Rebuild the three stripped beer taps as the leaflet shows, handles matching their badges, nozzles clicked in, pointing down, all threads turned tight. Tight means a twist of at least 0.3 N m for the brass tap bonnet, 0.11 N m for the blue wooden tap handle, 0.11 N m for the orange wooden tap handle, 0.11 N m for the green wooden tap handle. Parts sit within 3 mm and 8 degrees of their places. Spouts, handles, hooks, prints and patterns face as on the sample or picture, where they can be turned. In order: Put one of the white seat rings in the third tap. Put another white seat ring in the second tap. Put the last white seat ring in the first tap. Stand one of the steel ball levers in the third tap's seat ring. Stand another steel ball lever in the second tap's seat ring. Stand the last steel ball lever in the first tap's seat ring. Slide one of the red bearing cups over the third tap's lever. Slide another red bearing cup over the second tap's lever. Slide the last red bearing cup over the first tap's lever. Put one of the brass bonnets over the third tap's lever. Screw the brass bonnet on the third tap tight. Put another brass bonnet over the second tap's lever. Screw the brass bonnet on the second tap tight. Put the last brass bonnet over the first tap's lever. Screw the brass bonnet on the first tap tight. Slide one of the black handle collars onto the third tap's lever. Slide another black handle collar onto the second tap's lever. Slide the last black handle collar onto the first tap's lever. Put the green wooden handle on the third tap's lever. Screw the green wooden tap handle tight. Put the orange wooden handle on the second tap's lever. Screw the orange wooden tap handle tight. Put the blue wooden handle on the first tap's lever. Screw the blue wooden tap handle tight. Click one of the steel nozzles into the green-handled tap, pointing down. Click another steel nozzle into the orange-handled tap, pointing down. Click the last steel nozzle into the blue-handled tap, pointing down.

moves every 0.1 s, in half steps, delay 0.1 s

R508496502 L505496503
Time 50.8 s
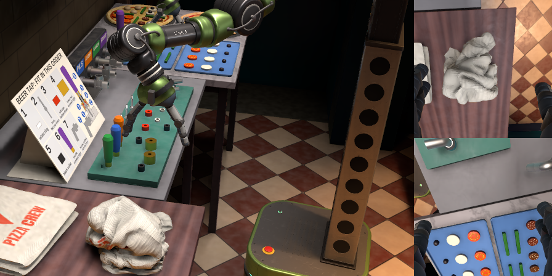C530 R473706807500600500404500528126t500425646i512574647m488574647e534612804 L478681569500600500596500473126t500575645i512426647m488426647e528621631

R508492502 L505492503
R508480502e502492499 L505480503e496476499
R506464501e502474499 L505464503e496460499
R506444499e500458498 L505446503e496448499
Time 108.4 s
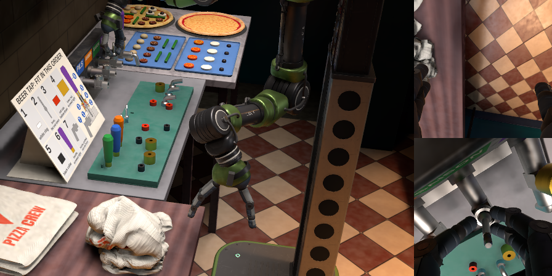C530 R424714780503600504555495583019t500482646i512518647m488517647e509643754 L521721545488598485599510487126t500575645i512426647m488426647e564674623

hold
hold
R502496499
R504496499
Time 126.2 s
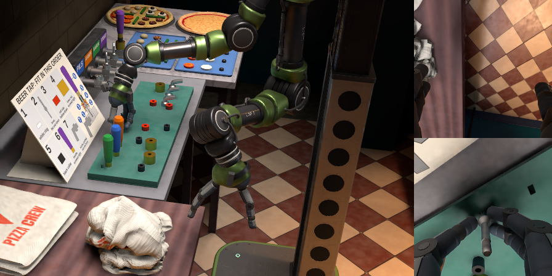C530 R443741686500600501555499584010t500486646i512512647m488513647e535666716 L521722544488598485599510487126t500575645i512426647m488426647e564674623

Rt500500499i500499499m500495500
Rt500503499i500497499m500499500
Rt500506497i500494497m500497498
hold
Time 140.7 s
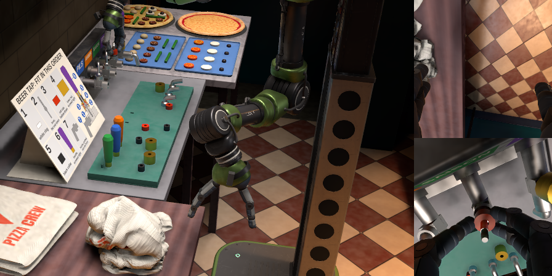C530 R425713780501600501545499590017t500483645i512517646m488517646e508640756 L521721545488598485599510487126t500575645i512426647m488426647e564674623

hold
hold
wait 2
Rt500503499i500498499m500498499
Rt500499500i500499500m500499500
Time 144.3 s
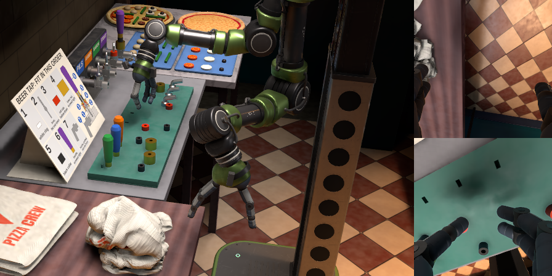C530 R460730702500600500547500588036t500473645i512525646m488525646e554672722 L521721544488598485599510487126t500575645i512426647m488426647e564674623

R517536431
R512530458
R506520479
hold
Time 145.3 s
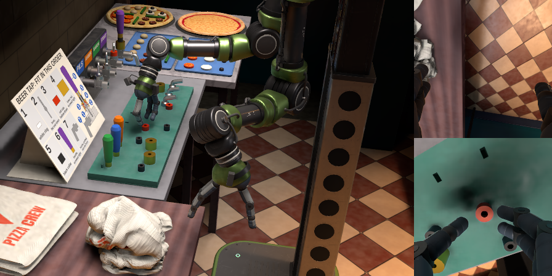C530 R462736692500600500547500588036t500473645i512526646m488525646e555673721 L521721544488598485599510487126t500575645i512426647m488426647e564674623

R503522503
R503528501
R501524502
R501518502
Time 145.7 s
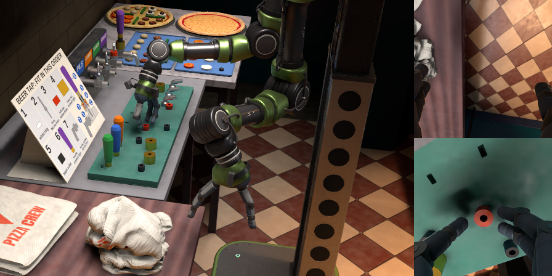C530 R462741693500600500548500588036t500473645i512526646m488525646e555673721 L521721544488598485599510487126t500575645i512426647m488426647e564674623

R503512501
hold
hold
hold
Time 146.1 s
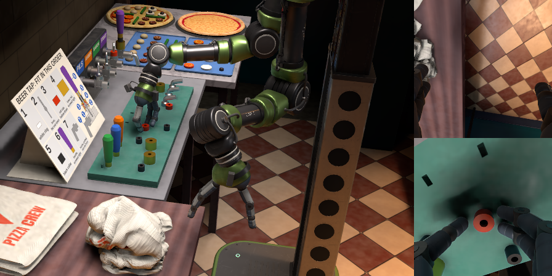C530 R462742693500600500548500588036t500473645i512526646m488525646e555673721 L521721544488598485599510487126t500575645i512426647m488426647e564674623

hold
Rt500505500i500495500m500495500
hold
Rt500505500
Rt500505500i500495500m500495500
Rt500505500i500495500m500495500
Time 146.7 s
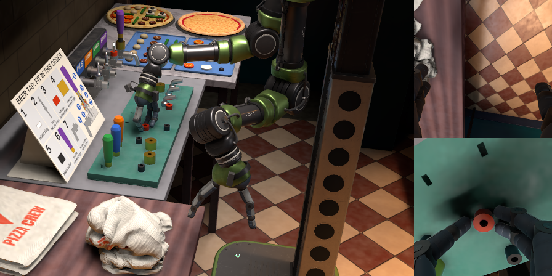C530 R462742693500600500548500588026t500478645i512521646m488521646e555673721 L521722544488598485599510487126t500575645i512426647m488426647e564674623

Rt500505500m500495500
Rt500505500i500495500m500495500
Rt500499500i500501500m500498500
Rt500503499i500497499m500498499
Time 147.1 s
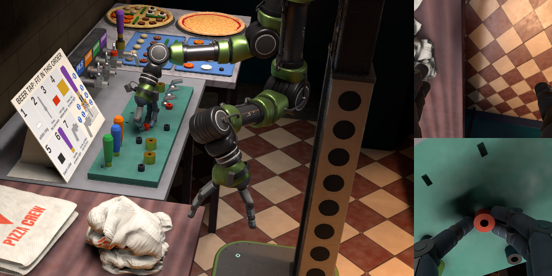C530 R462742693500600500548500588019t500481646i512518647m488517647e555673721 L521721544488598485599510487126t500575645i512426647m488426647e564674623

Rt500506497i500495498m500496498
R501492502t500506498i500496499m500498499
R501480502
R493460511t500504499m500497499
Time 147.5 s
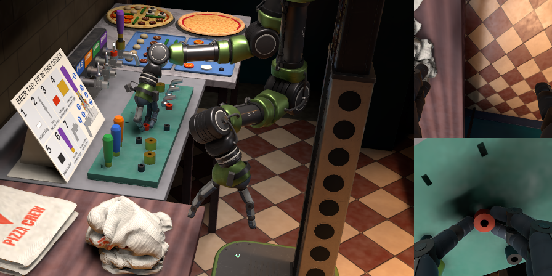C530 R462742693500600500548500588018t500482645i512518647m488517646e555673721 L521722544488598485599510487126t500575645i512426647m488426647e564674623

R484438528
R470420550
R458414571
R448418584
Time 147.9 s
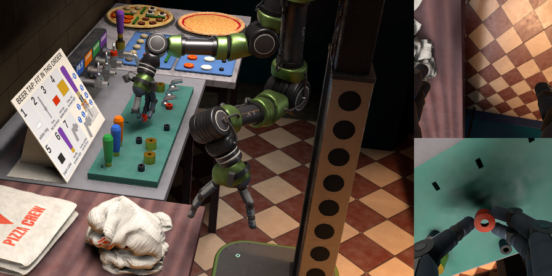C530 R459731698500600500548500588018t500482645i512518647m488517646e552672722 L521722544488598485599510487126t500575645i512426647m488426647e564674623

R442424593
R439430598
R440434600
R439436602502500499500
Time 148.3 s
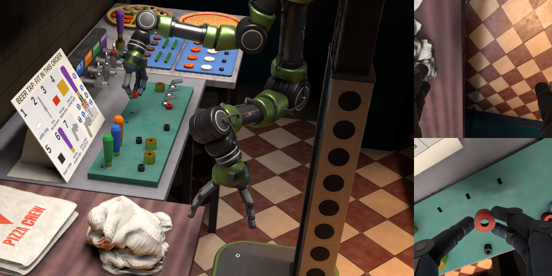C530 R448719714500600500548500588018t500482645i512518647m488517646e541669725 L521722544488598485599510487126t500575645i512426647m488426647e564674623

R437440603
R437442605
R436446605
R437448605
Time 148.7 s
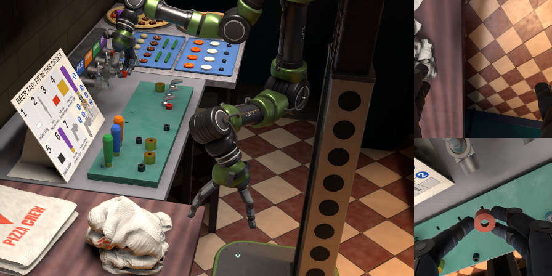C530 R437708732500600500548500588018t500482645i512518647m488517646e528663732 L521721544488598485599510487126t500575645i512426647m488426647e564674623

R437450603
R443458595
R449466582
R462478563
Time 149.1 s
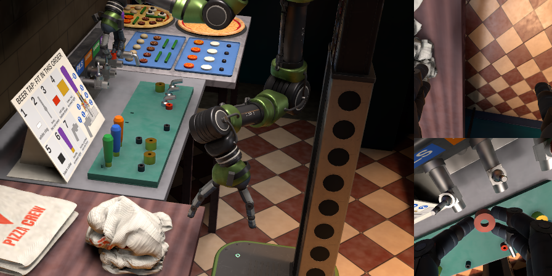C530 R426701749500600500548500588018t500482645i512518647m488517646e516653741 L521721545488598485599510487126t500575645i512426647m488426647e564674623

R474488544
R487494525
hold
hold
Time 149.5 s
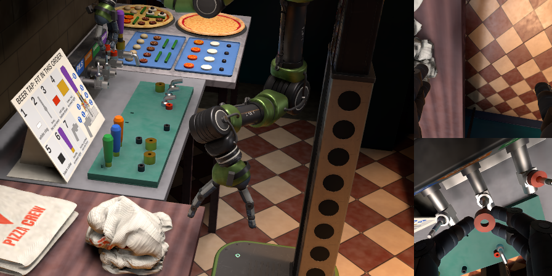C530 R421699756500600500548500588018t500482645i512518647m488517646e511649744 L521721545488598485599510487126t500575645i512426647m488426647e564674623

hold
R504506499503500501500
R503516497505500503500
R503528497
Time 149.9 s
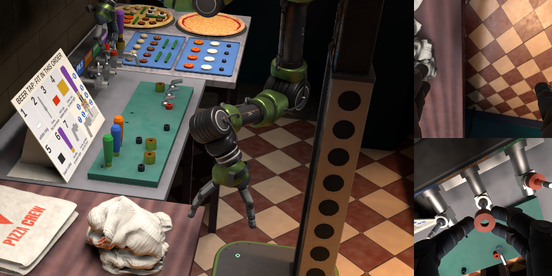C530 R421700757500600501548499588018t500482645i512518647m488517646e512649744 L521721545488598485599510487126t500575645i512426647m488426647e564674623

R502536499
R502542499
R502544499
R502540499
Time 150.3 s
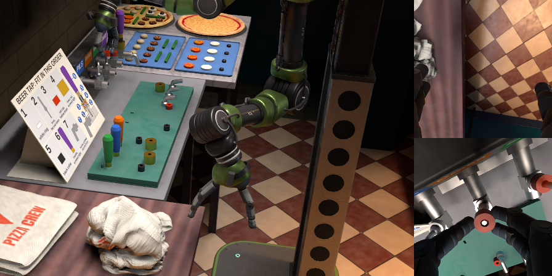C530 R421707756499600503548498588018t500482645i512518647m488517646e512650743 L521721545488598485599510487126t500575645i512426647m488426647e564674623

R504534501
R504528501
R504522501
R502516499
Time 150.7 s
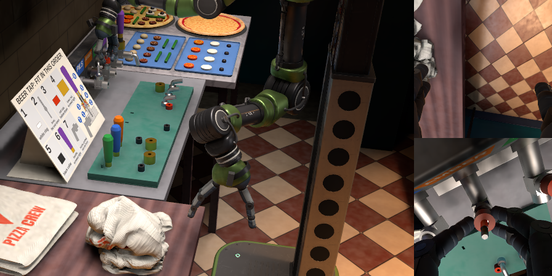C530 R422713756499600503548498588018t500482645i512518647m488517646e512650743 L521721545488598485599510487126t500575645i512426647m488426647e564674623

R500510500
hold
R502500499t500503499i500495498
hold
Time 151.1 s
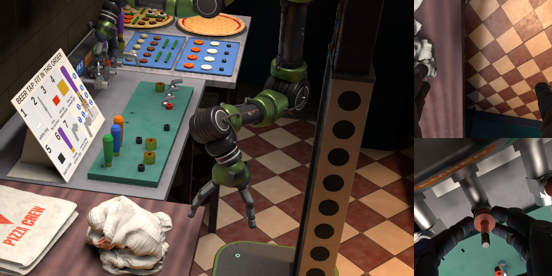C530 R421714756499600503548498588018t500482645i512518647m488517646e512649743 L521721545488598485599510487126t500575645i512426647m488426647e564674623

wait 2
Rt500502500i500498500m500499500
Rt500501500i500501500m500501500
Rt500499500i500502500m500502500
Rt500497500i500503500m500503500
Rt500496500i500504500m500504500
Rt500493500i500506500m500507500
